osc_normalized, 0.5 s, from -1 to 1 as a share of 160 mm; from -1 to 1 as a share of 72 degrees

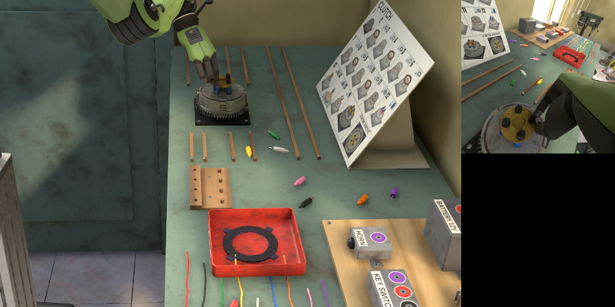R 345 -502 106, 12 -27 -96, -93 -37 -1, 0, tips 6 38 123, 16 59 126, 7 44 70, -10 41 64. Base. Camera -1148 -604 814, 85 3 -53, 5 -100 3

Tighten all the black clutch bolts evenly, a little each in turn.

[-0.002, -0.007, 0.009, 0.004, 0.003, 0.020, 0.79, 0.057, -0.046, 0.001, 0.000, 0.021, -0.006, 0.000, 0.000, 0.016, 0.000, 0.000, 0.000, 0.000, 0.000, 0.000]
